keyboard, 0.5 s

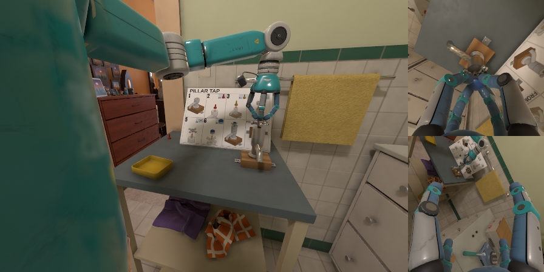R 452 -206 -201, -13 40 90, 97 -11 19, 126, tips 0 -73 123, 72 0 123, 0 72 123, -72 0 123. L 188 89 446, -1 100 -1, -91 -1 42, 16, tips 0 15 122, 14 0 122, 0 -15 123, -15 0 122. Head 55 19. Camera 267, 0 33 94, 100 0 0

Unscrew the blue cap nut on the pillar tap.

L> f1 s1 e19 z8 thumb 0 20 9 index 28 0 15 middle 0 -29 16 ring -26 0 13
